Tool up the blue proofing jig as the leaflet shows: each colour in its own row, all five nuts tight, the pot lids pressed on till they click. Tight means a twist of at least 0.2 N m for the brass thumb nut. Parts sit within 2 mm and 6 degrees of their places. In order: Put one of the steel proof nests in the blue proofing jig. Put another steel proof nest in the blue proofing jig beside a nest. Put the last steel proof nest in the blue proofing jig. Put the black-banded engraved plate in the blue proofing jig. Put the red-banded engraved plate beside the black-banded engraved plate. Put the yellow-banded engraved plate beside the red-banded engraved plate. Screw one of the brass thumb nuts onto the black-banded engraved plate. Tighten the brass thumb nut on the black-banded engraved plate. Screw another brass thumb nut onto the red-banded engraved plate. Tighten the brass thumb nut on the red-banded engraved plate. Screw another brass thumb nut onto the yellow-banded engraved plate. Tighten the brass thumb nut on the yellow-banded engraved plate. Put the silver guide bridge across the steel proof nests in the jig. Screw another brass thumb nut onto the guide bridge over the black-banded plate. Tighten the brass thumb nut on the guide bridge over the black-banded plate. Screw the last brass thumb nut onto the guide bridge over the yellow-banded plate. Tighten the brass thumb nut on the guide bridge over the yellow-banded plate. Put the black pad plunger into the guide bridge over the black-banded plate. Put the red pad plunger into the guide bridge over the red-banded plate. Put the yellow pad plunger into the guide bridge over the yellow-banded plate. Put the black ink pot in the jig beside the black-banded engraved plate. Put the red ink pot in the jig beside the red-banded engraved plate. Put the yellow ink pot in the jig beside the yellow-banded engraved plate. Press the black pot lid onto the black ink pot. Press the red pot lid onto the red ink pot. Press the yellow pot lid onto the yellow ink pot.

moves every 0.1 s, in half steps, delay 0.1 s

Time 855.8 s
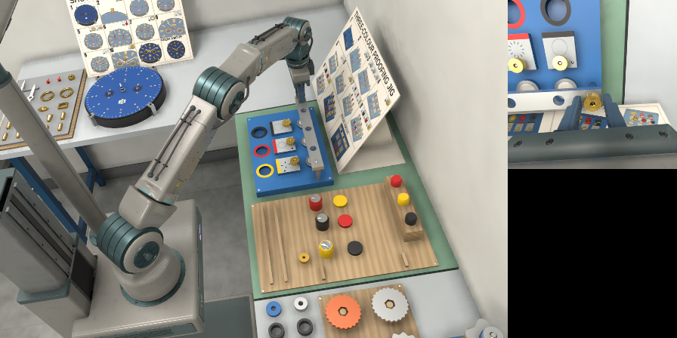C549 R504742521499600500487500599033e457667448

hold
hold
R500500500500540500467e485496506
R500500500500580500500
R498500500500606500500
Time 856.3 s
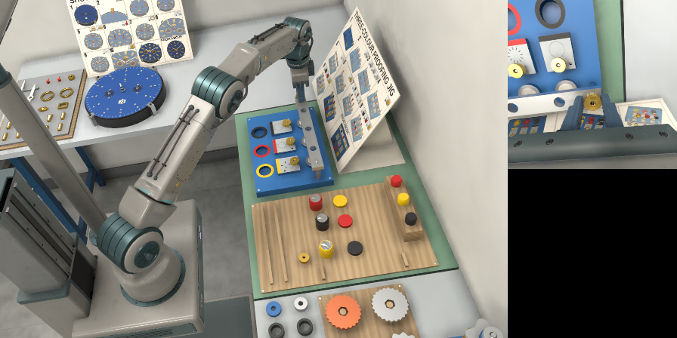C549 R504742521499600500504500600025e456667449

R500500500500616500500
R500500500500622500500
R500500500500624500500
R500500500500626500500
R500500500500626500500
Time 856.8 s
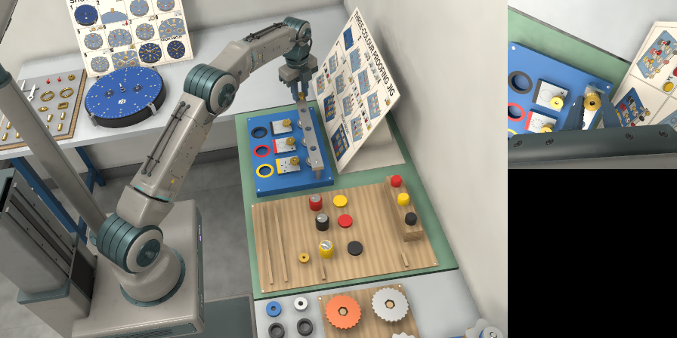C549 R504742521500600500589500546024e452666452

R500500500500624500500
R500500500500624500500
R500500500500624502500
R500500500500624502500
R500500500500624502500
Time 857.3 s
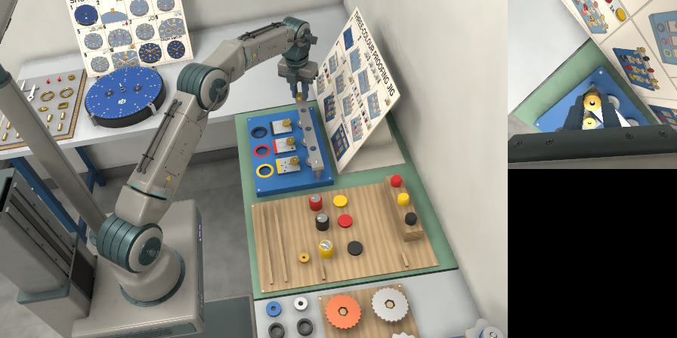C549 R504742521500600500580500440024e448666455

R500500498500626500500
R500500498500626500500e481508518
R500500498500624500500
R500500498500624500500
R500500498500624500500
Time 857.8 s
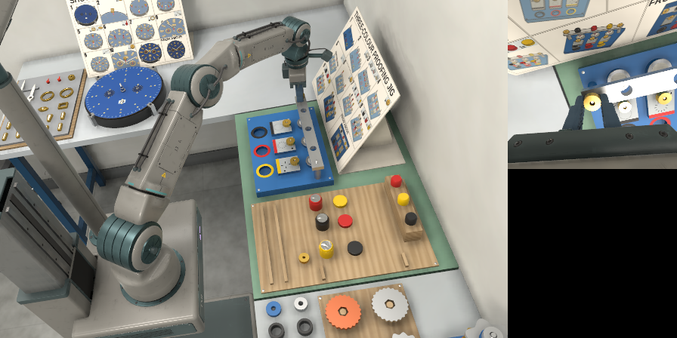C549 R504742521500600500481500402024e444668458

R500500498500624502500
R500500498500624502500
R500500498498614500500
R500500498498596500500
R500500498500558500500
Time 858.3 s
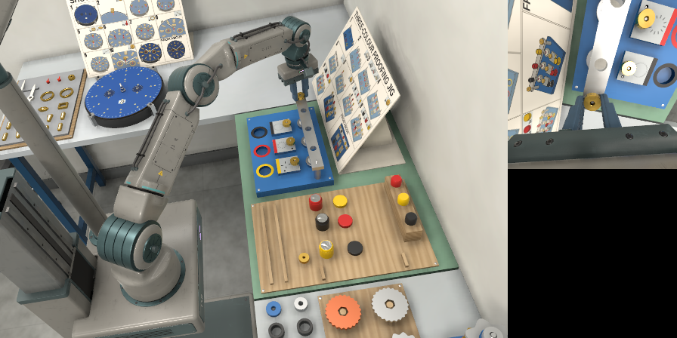C549 R504742521500600499405500469024e441670461

R500500498500518500510
R500500498500466500509
R500500498500424500500
R500500498500396500500e507494495
R500500500500382500500
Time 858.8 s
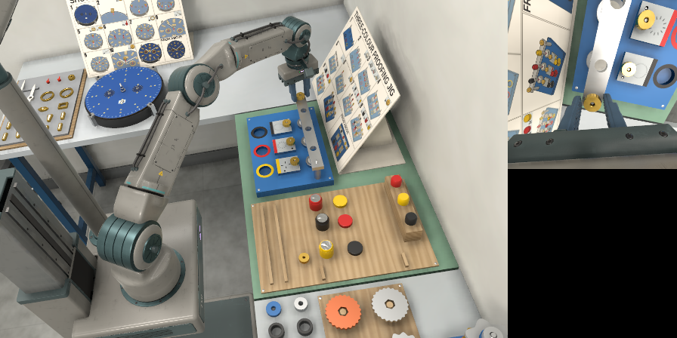C549 R504742521500600499412500453033e441670460

R500500500500376500500
R500498500500376500500
R500498500500376500500
R500498500500376500500
R500500500500376500500
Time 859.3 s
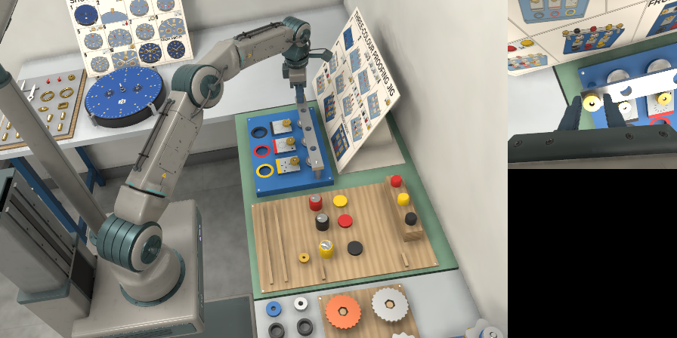C549 R504742521500600499503499400033e444668458

R500500500500376500500
R500500500500374500500
R500498500500374500500
R500498500500376500500e511498491
R500500500500376500500
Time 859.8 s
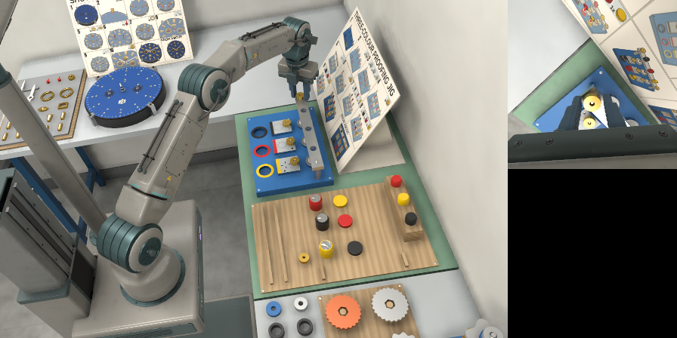C549 R504742521500600500591500459033e449666455

R498500500500376500500
R500500498500376500500
R500498498500376500500
R500500500500376500500
R500500500500376500500
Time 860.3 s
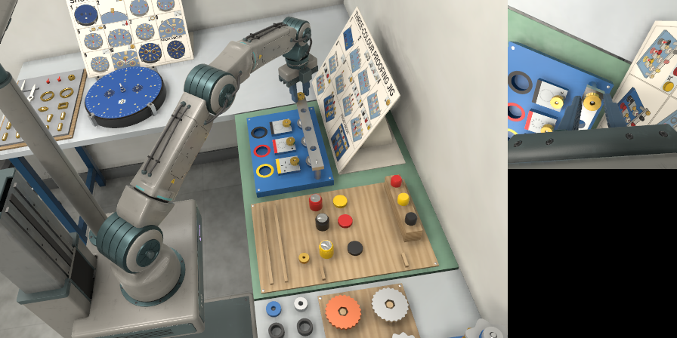C549 R504742521500600500577501564033e453666452

R500500500500378500500
R500500500502386500500
R498500500502402500500
R500498498500442500500
R500498500500478500500
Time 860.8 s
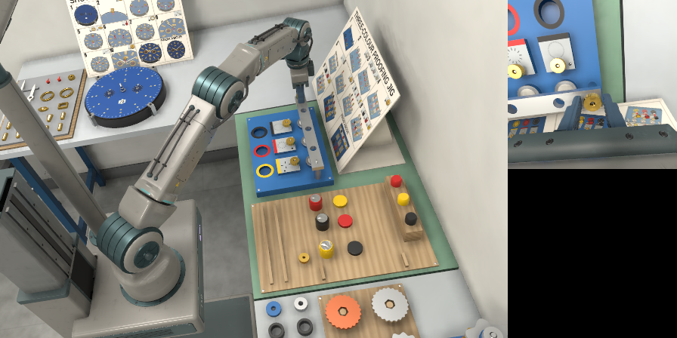C549 R504742521499600500490500599033e457667449

R500500500
hold
R500500500500508500467
R500500500500538500500
R500500500500576500500
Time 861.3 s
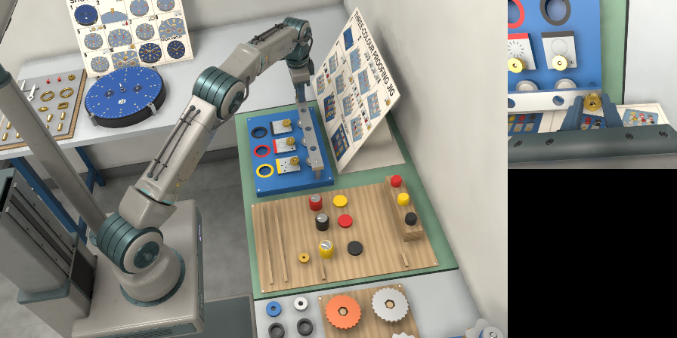C549 R504742521499600500490500600025e457667448

R500500500500604500500e480496513
R500500500500618500500
R500500500500622500500
R500500500500624500500
R500500500500624500500
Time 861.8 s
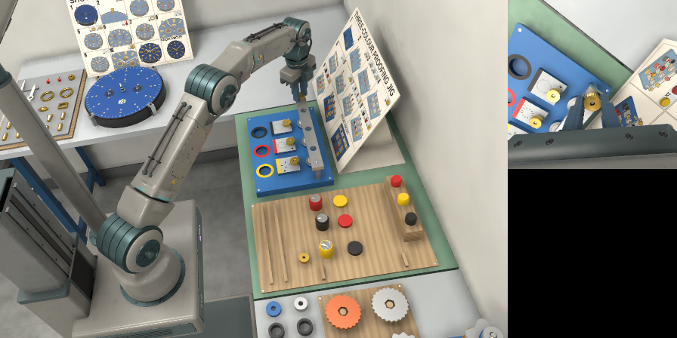C549 R504742521500600500577500564024e453666451

R500500498500624502500
R500500498500624502500
R500500498498626502500
R500500498500626502500
R500500498500624502500
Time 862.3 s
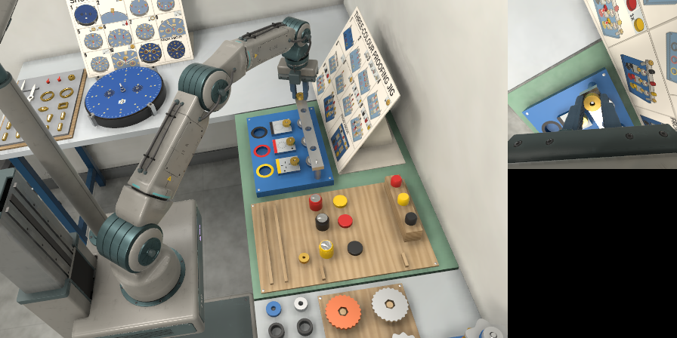C549 R504742521500600500591500459024e449666454

R500500498500624500500
R500500498500624500500e482506516
R500500498500624500500
R500500498500624500500
R500500498500626500500
